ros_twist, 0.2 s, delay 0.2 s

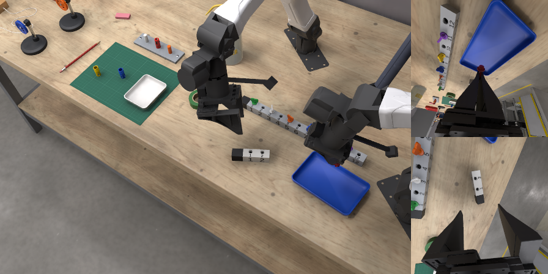R 373 -20 116, 4 36 -93, 34 87 35, 75. L 200 152 87, 22 -23 -95, 63 77 -4, 2. Camera 573 644 1070, -9 -56 -82, -95 29 -10

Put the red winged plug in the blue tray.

right_twist: {linear: {x: -0.011, y: -0.006, z: -0.014}, angular: {x: -0.03, y: 0.05, z: 0.00}}
right_gripper: {position: 0.075}
left_twist: {linear: {x: 0.000, y: 0.000, z: 0.000}, angular: {x: 0.00, y: 0.00, z: 0.00}}
left_gripper: {position: 0.000}
